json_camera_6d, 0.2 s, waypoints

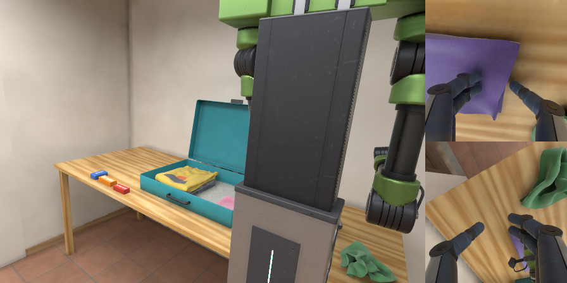R 706 257 1006, -1 95 30, -82 16 -55, 38, tips 0 -28 146, 12 27 146, -12 27 146. L 522 408 1118, -11 96 27, 78 25 -57, 44, tips 0 31 146, 12 -30 147, -12 -30 146. Base. Camera 636, 6 -97 -23
{"right": {"position": [0.706, 0.257, 1.006], "rotation": [0.574, 0.251, -0.779, -0.819, 0.161, -0.551], "gripper": 0.038, "thumb": [0.000, -0.028, 0.146], "index": [0.012, 0.027, 0.146], "middle": [-0.012, 0.027, 0.146]}, "left": {"position": [0.522, 0.408, 1.118], "rotation": [0.611, -0.146, 0.778, 0.783, 0.254, -0.567], "gripper": 0.044, "thumb": [0.000, 0.031, 0.146], "index": [0.012, -0.030, 0.147], "middle": [-0.012, -0.030, 0.146]}, "base": [0.000, 0.000, 0.000]}

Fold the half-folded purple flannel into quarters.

{"right": {"position": [0.707, 0.257, 1.006], "rotation": [0.574, 0.251, -0.779, -0.819, 0.161, -0.551], "gripper": 0.038, "thumb": [0.000, -0.027, 0.146], "index": [0.012, 0.027, 0.146], "middle": [-0.012, 0.027, 0.146]}, "left": {"position": [0.520, 0.414, 1.119], "rotation": [0.612, -0.145, 0.777, 0.783, 0.252, -0.569], "gripper": 0.044, "thumb": [0.000, 0.031, 0.146], "index": [0.012, -0.030, 0.147], "middle": [-0.012, -0.030, 0.147]}, "base": [0.000, 0.000, 0.000]}
